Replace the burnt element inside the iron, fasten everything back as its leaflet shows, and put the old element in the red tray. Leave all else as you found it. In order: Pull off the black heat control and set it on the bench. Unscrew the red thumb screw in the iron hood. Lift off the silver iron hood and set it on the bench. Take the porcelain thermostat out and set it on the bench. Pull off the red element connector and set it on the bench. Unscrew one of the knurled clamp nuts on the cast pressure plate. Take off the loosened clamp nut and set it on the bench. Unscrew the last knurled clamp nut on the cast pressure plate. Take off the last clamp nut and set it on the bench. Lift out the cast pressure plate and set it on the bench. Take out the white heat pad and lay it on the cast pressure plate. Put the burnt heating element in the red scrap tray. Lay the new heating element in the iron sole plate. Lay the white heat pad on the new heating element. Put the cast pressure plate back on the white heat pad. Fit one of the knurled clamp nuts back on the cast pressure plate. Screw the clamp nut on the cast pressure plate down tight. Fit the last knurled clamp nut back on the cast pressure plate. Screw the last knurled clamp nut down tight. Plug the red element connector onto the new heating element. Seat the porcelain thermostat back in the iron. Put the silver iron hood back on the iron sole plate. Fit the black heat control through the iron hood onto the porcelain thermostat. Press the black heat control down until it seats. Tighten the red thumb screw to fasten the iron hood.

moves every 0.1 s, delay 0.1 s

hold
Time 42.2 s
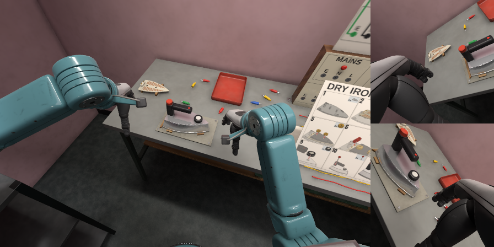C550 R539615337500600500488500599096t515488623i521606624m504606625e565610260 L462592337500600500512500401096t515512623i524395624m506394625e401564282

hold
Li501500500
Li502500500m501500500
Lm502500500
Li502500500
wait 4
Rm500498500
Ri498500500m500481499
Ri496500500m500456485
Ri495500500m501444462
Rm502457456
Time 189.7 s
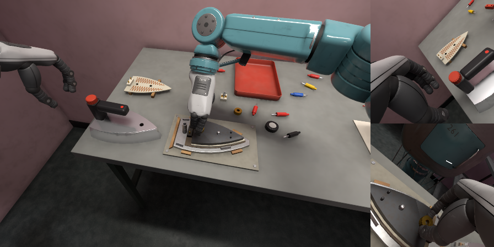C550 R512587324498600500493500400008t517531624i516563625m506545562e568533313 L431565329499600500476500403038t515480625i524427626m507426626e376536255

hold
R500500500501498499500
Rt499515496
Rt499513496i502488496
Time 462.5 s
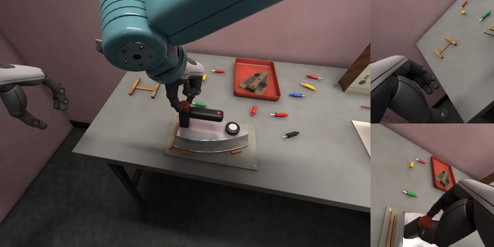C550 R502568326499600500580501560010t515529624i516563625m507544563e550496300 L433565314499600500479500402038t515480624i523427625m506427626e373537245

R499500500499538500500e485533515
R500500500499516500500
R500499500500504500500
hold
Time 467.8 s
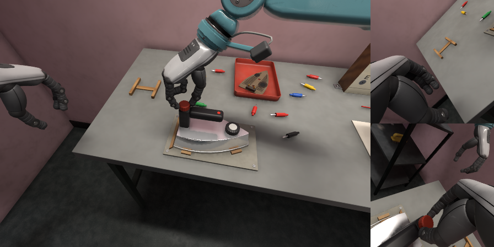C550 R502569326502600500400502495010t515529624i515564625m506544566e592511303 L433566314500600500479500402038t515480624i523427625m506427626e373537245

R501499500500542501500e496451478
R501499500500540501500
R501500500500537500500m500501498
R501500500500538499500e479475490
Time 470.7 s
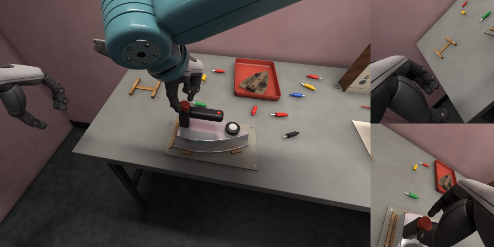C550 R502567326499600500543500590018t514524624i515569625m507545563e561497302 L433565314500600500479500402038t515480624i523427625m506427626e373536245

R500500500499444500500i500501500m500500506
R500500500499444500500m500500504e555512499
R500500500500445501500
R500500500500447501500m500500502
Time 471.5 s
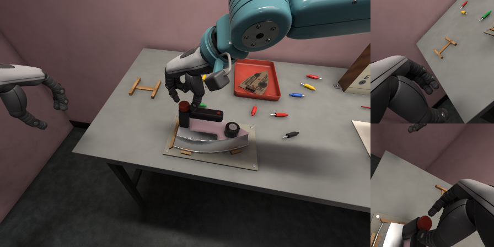C550 R502567326501600499411501546018t514524624i515570625m507544572e594511302 L433565314500600500479500402038t515480624i523427625m506427626e373536245

R500500501500455501500e500546513
R501501501500453500500m500500502e488548516
R501502500499449500500
R500501500500445500500
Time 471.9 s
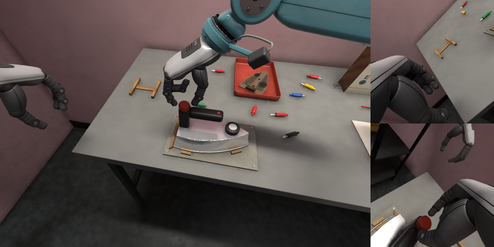C550 R502567326501600499402501479018t515524624i515570625m507544574e590529308 L433565314499600500479500402038t515480624i523427625m506427626e373536245

R499500500500443500500
R499500500500443499500e446500512
R499501499501443499500e444492508
R499500500501443499500
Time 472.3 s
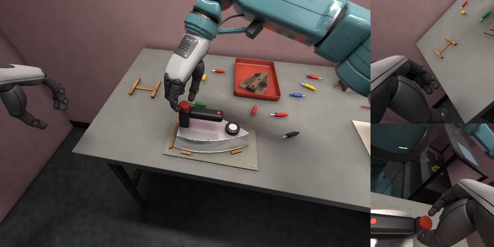C550 R502567326500600500449500414018t515524624i515570625m507544574e570531312 L433565314499600500479500402038t515480624i523427625m506427626e373536245

R500500500501443499500e444484498
R500500500501448499500e452475494
R500499500501469498500
R501499500501489498500
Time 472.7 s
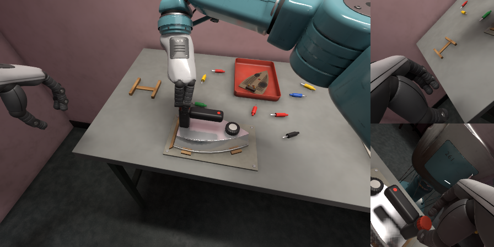C550 R502567326500600500514500401018t514524624i515570625m507544574e552525311 L433566314500600500479500402038t515480624i523427625m506427626e373536245

hold
hold
hold
R499502501501500500500t500504500i500496500
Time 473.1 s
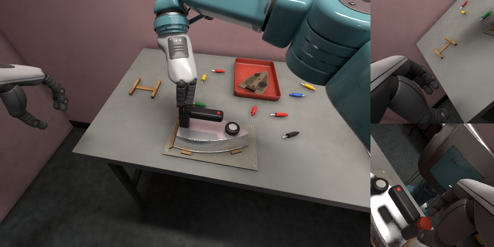C550 R502567326500600500516500401018t515524624i515570625m507544574e551524311 L433565314500600500479500402038t515480624i523427625m506427626e373536245

R500504501
Rt500504500i500496500
R500501500500501500500t500504500i500495500
R500500500500502500500
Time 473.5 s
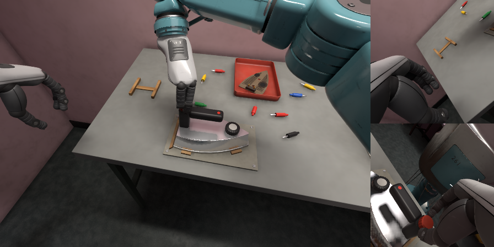C550 R502568326500600501515501401012t515528624i515566625m507544574e551525311 L433565314500600500479500402038t515480624i523427625m506427626e373536245

R500500500500507500500t501502499i501498499
R500501500500525500500t501507498i501492498m500500498e522498502
R500501500500544500500t502513496i502487496m500500497
R501500501500554500500t502515496i502486496e553496500
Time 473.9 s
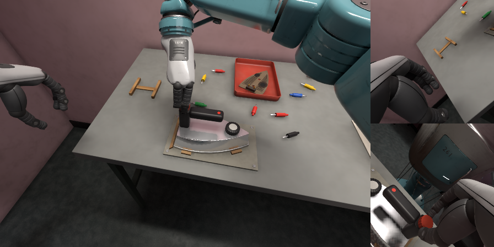C550 R502568326501600501481501402010t514529624i515565625m507544572e560524312 L433565314500600500479500402038t515480624i523427625m506427626e373536245

R500500501500557500500t502515496i502486496m500500497
R500499501500558500500m500500497
R501499501500558501500m500500497e553488487
R501500501500557501500m500500497
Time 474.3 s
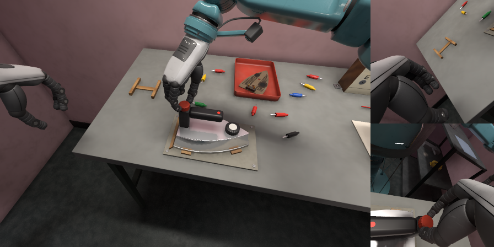C550 R502568326502600501415502447009t514530624i516565625m507544569e582521309 L433565314500600500479500402038t515480624i523427625m506427626e373536245

R500500500500556501500e536471480
R500499500500551502500i502485495m500500497e521459478 Le500500500
R500499500500545502500
R500499500500541501500m500500497e493450478
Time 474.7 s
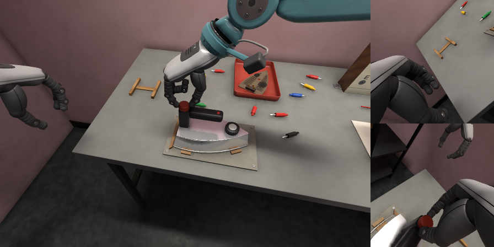C550 R502569326501600499402501519009t515530624i516564625m507544566e592506301 L433566314500600500479500402038t515480624i523427625m506427626e373536245

R500499500500539500500
R500499500500538500500e474455479
R500500500500538500500i502486496m500501499e479474488
R500500500500542500500e484494501
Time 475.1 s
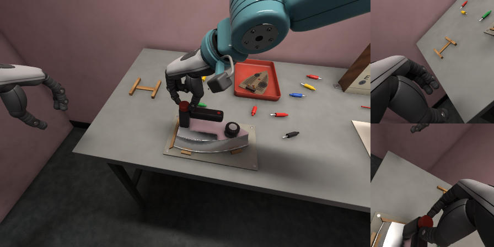C550 R502568326501600499426501568010t514530624i516564625m507544564e584489293 L433565314500600500479500402038t515480624i523427625m506427626e373536245

R500499500500546500500e481504509
R500499500500551501500
R500499501501555500500
R499499501501556500500e454506510
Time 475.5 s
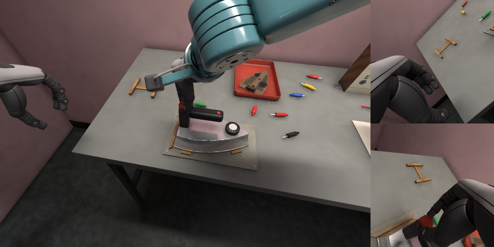C550 R502568326500600499490501599010t515529624i516564625m507545563e571488295 L433565314499600500479500402038t515480624i523427625m506427626e373536245

R499499500500556500500
R500500500500557500500
R500499500500557500500t504515496
R500499500500557500500e464521508
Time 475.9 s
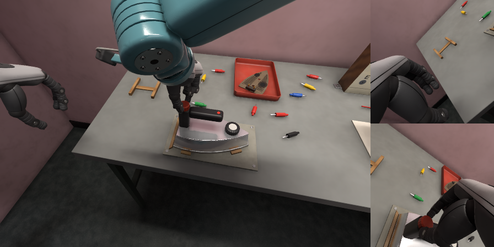C550 R502568326499600500566501575010t514529624i516564625m507545563e553492298 L433565314500600500479500402038t515480624i523427625m506427626e373536245

R500499500500555500500e475536517
R500500500500538500500e488531515
R500500500500516500500
R500499500500504500500
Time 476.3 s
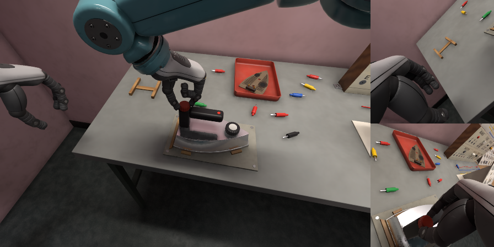C550 R502568326499600501595501530010t515530624i516564625m507545563e546503303 L433566314500600500479500402038t515480624i523427625m506427626e373536245

hold
hold
Rt502509498i501492498e503503502
R500499500500499500500t500502500i500499500
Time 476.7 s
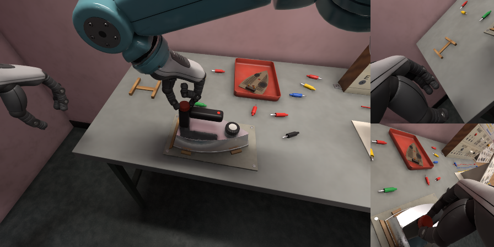C550 R502569326499600501596501529010t515529624i516564625m507545563e546504303 L433566314500600500479500402038t515480624i523427625m506427626e373536245

R500498500500497500500t500499500i500501500e503506504
R500496500500493500500t500499500i500501500e505501502 Le500503501
R500497501500475500500t500498500i500502500e511487496
R500499501500455500500t500497500i500502500
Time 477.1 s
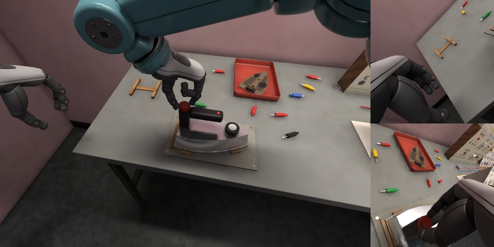C550 R502567326499600501589501545013t515528624i516566626m507545563e548502303 L433566314500600500479500402038t515480624i523427625m506427626e373537245

R501499500499446500500i500503500e535486498
R501500499499444500500t500497500m500499503
R500500499500444500500m500499506
R499500500500444501500m500498507e551505500
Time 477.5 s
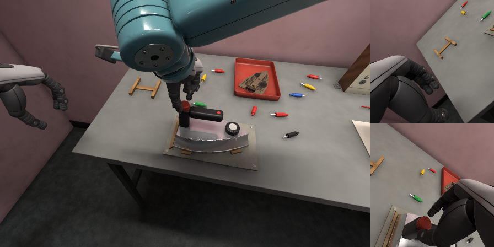C550 R502567326500600499529501596017t515524624i515569626m507544566e565499303 L433565314500600500479500402038t515480624i523427625m506427626e373537245

R500500500500444501500m499499507
R501500500500444500500m499500505e553516497
R501500500500446500500m500500502
R500500501499448500500m500501502e537520496
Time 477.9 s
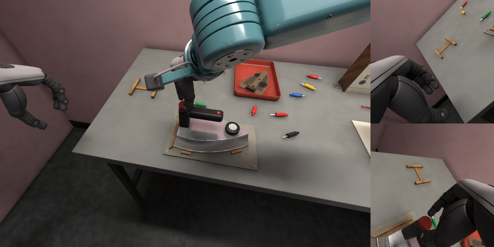C550 R502567326501600500450501587017t515524624i516570626m506543573e586505303 L433565314500600500479500402038t515480624i523427625m506427626e373537245

R500500501499452501500
R500500501499455501500
R500501501499456500500m500500501
R499500501500455500500e501539511
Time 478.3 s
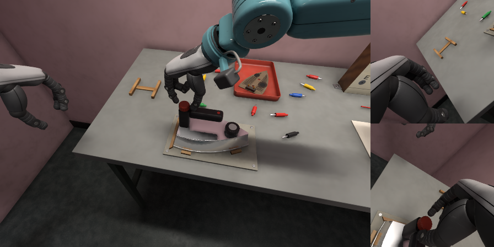C550 R502567326501600499407501536018t515524624i516570626m506544574e595514303 L433566314500600500479500402038t515480624i523427625m506427626e373537245

R500500501500453500500
R501501501499450500500
R500501500500446500500
R499501500500444500500
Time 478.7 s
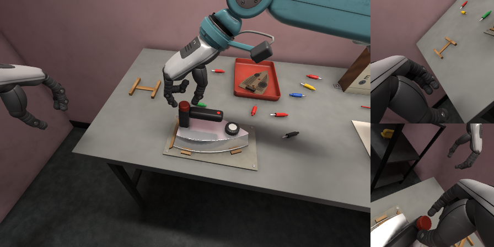C550 R502567326501600500406501466018t515524624i516570626m506544574e587528309 L433566314500600500479500402038t515480624i523427625m506427626e373537245

R499500500500443500500e450507513
R500500499500443500500
R500500500501443499500
R500501500501443499500e442488500
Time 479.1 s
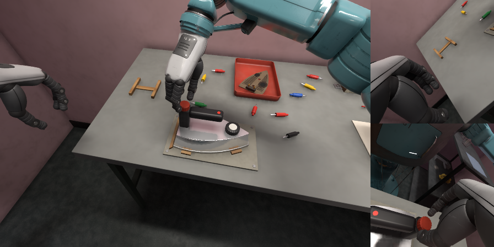C550 R502567326499600500462500408018t515524624i516570626m506544574e566531313 L433565314499600500479500402038t515480624i523427625m506427626e373537245

R499501500501445499500e448474494
R500499500501462498500
R501499500501483498500
R501500501
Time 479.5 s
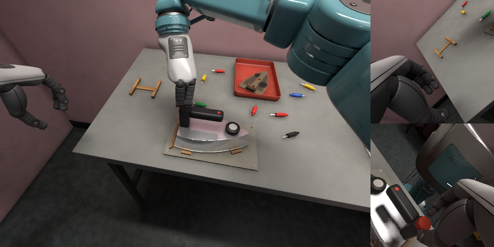C550 R502567326500600500516500401018t515524624i516570626m506544574e551525311 L433566314500600500479500402038t515480624i523427625m506427626e373537245

hold
hold
R500502500501501500500t501505500i500495500
R500503500i500494500
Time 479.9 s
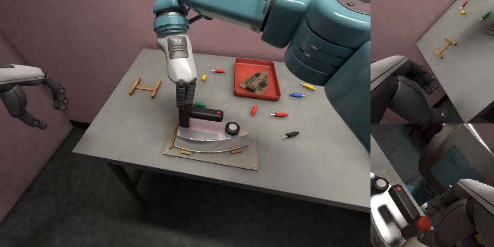C550 R502568326500600501516501401017t515525624i516569626m506544574e551525311 L433565314500600500479500402038t515480624i523427625m506427626e373537245

R500503500t500505500
Rt500499500i500494500
R500501500500502500500t500506498i500493498m500500499
R500501500500504500500t501513496i501487495m500500497
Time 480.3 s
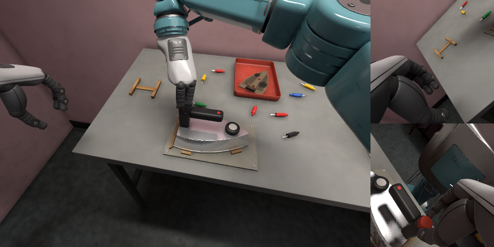C550 R502568326500600501515501401012t515527624i515564626m506544574e552525311 L433565314500600500479500402038t515480624i523427625m506427626e373537245

R500501501500507500500t502520494i503482493e505497500
R500500501500511500500m500500497
R500500500500518500500t502518495m500500497
R500500500500524500500m500500497
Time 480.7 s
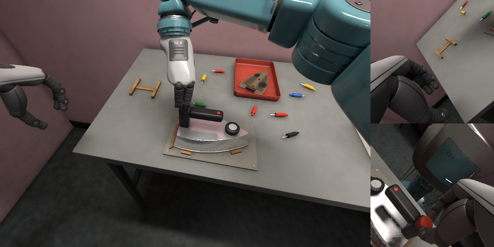C550 R502569326500600501498501400010t515529624i516564625m506544570e555525312 L433566314500600500479500402038t515480624i523427625m506427626e373537245

R501500500500529500500m500500497
R501500500500532500500e533497500
R500500500500534500500m500500497
R500500501500534500500
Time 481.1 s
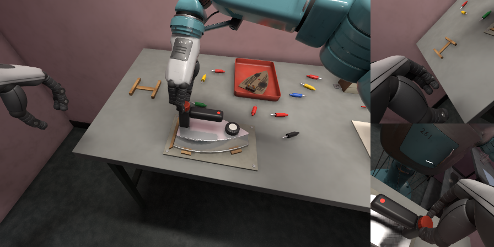C550 R502568326502600501454502411010t514529624i516564625m507544567e568524312 L433566314500600500479500402038t515480624i523427625m506427626e373537245

R501500501499534501500e534495495
R501500500500534501500t503517495m500500497
R501500500500535501500
R501500500500535501500
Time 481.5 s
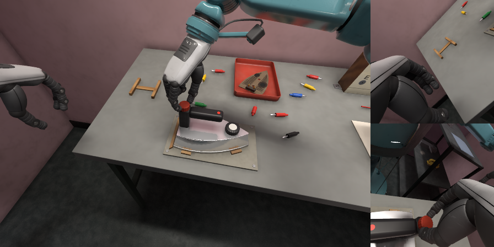C550 R502568326501600500417501444010t514529624i516564625m507544564e582521309 L433566314500600500479500402038t515480624i523427625m506427626e373537245

R501500500500534500500m500501499e526487489
R500500500500534500500
R500500500500534500500e518479487
R501500500500534501500
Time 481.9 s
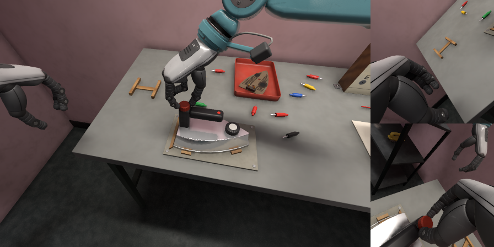C550 R502568326501600500400501491010t514529624i516564625m507545563e591515305 L433566314500600500479500402038t515480624i523427625m506427626e373537245

R501500500500534500500e505467485
R501500500500534500500
R500499500500534500500
R501499499500534500500e485464485
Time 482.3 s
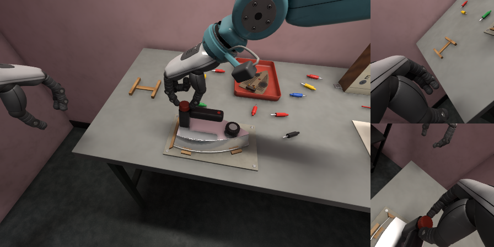C550 R502568326501600499408501539010t514529624i516564625m507545563e591500298 L433565314500600500479500402038t515480624i523427625m506427626e373537245

R501500500500535500500t504518495e484474490
R500500500501535500500e485485496
R500500500501534500500e483491500
R500500500500534500500
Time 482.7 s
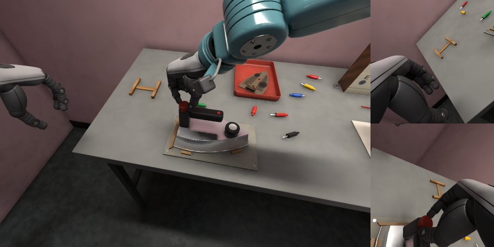C550 R502568326500600499438501579010t515529624i516564625m507545563e585493296 L433566314500600500479500402038t515480624i523427625m506427626e373537245

R500499500500535499500
R500499500500535499500
R499500500501535499500
R499500500501535499500
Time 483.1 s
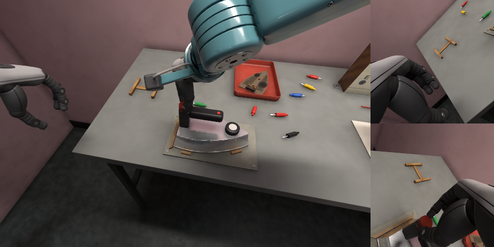C550 R502569326499600498484501599010t515529624i516564625m507545563e573489296 L433566314500600500479500402038t515480624i523427625m506427626e373537245

R499499500501534499500e473507508
R500499500500533500500e478514512
R500500500500525500500
R500500500500517499500
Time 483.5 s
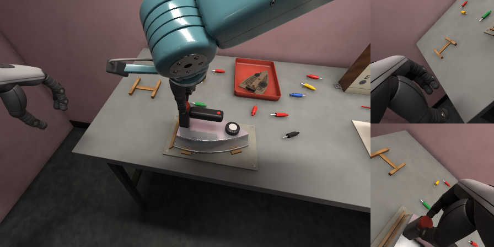C550 R502569326498600499528501596010t513529624i516564625m507545563e563492299 L433566314499600500479500402038t515480624i523427625m506427626e373537245

R500500500500513499500
R500500500500512500500
R500499499500511500500
R500500500500497500500t508518495
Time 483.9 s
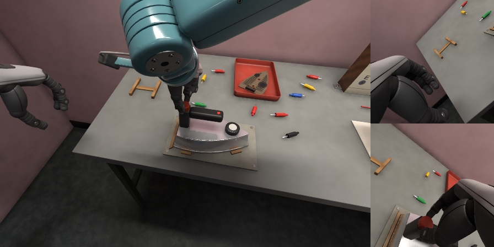C550 R502569326499600499544501590010t512529624i516564625m507545563e559492299 L433566314500600500479500402038t515480624i523427625m506427626e373537245

hold
R500500500500496500500
hold
R500500500
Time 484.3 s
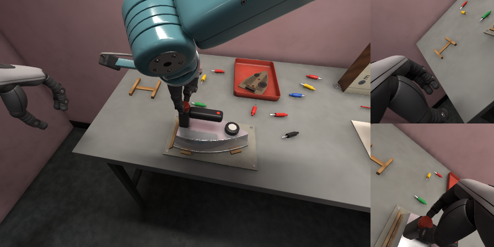C550 R502569326499600499538501592010t514529624i516564625m507545563e560492299 L433566314500600500479500402038t515480624i523427625m506427626e373537245

R500500500500501500500
R500500499501503499500
R500499499501505499500
R500499499501508499500
R500500500501513500500
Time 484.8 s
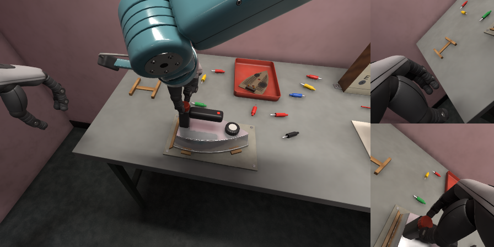C550 R502569326500600500543500590010t514529624i516564625m507545563e558492299 L433566314500600500479500402038t515480624i523427625m506427626e373537245

R500500500500520500500t508518494i501483494
R500500500500499500500
hold
hold
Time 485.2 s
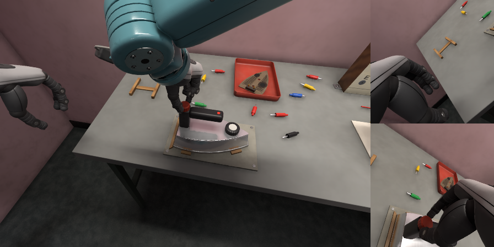C550 R502569326500600500549500587010t515529624i515564625m507545563e558493299 L433566314500600500479500402038t515480624i523427625m506427626e373537245

hold
hold
R500499500500501500500
R499499500500503500500
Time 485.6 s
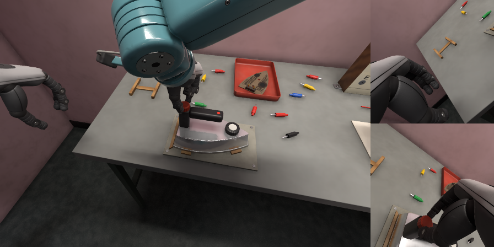C550 R502569326500600500548500588010t515529624i515564625m507545563e557493299 L433566314500600500479500402038t515480624i523427625m506427626e373537245

R499499500500506500500
R500499500500509500500
R500500500500511500500
R500500500500511500500
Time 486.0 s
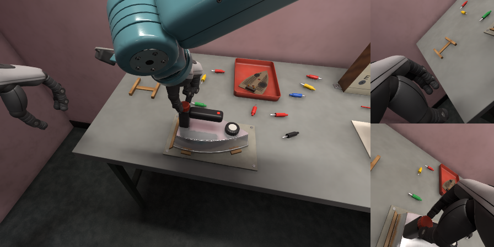C550 R502568326500600500556500583010t515529624i515564625m507545563e555493299 L433566314500600500479500402038t515480624i523427625m506427626e373537245

R500499499500507500500
hold
hold
R500500500t506513496i502488496
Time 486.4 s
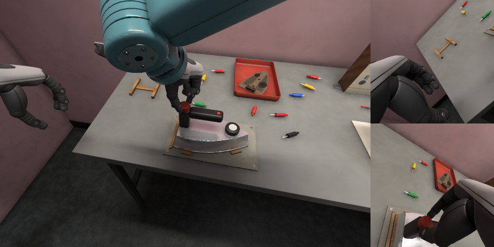C550 R502569326500600500562500578010t514529624i515564625m507545563e554494299 L433566314500600500479500402038t515480624i523427625m506427626e373537245

Rt502504499i501496499
Rt500499500i500501500
R500498500t500499500i500501500
R500488500500497499500t500498500i499502500e502491494
R500475500500492500500i500502500
R503459499500486500500t501494500i500506500m500499503
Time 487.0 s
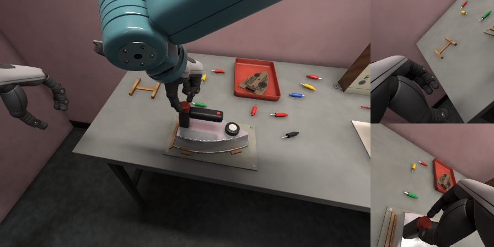C550 R502565326500600500560500580013t514527624i515566625m507545563e555491297 L433566314500600500479500402038t515480624i523427625m506427626e373537245

R511451500500482500500t501489500i500511500m500499507
R531462501500480500500t501485500i500515500m500498507
R550482501500480500500t500487500i500513500m500499507e570496487
R561497502500481500500m500500505
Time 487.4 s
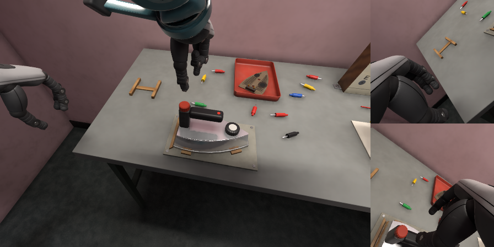C550 R511549327500600500537500593031t515515624i515579625m507543570e577486293 L433566314500600500479500402038t515480624i523427625m506427626e373537245

R564504501500483500500t500496500
R564508501499484500500
R564508501499484499500e575543475
R564508501500484499500e569547466
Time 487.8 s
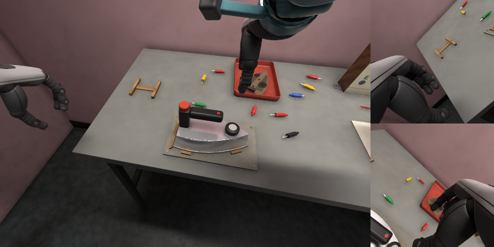C550 R537550328499600500512500599039t515510624i515584625m507543574e610498284 L433566314500600500479500402038t515480624i523427625m506427626e373537245

R562508501500485500500
R552506501500487500500
R540505501500490499500
R522503501500495499500
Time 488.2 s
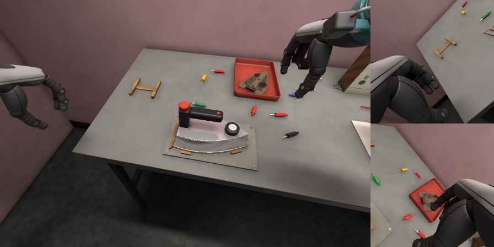C550 R561553328499600500491500600039t515509624i515584625m507543574e630516269 L433566314500600500479500402038t515480624i523427625m506427626e373537245

hold
hold
R500500500
hold
